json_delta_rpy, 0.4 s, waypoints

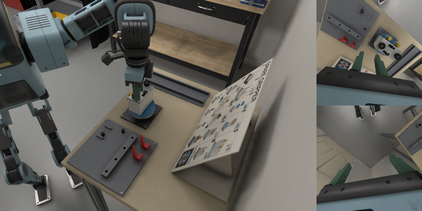R 428 -55 1186, 0 0 -100, 0 100 0, 110. L 418 458 1045, 0 0 -100, -80 60 0, 32. Base. Camera 904 254 1554, -59 34 -74, 47 88 3

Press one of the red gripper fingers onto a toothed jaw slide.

{"right": {"position": {"x": 0.6, "y": 0.4, "z": -0.4}}, "left": {"position": {"x": 99.0, "y": -12.5, "z": -88.6}, "rotation": {"roll": 0.0, "pitch": -0.4, "yaw": -20.2}}}
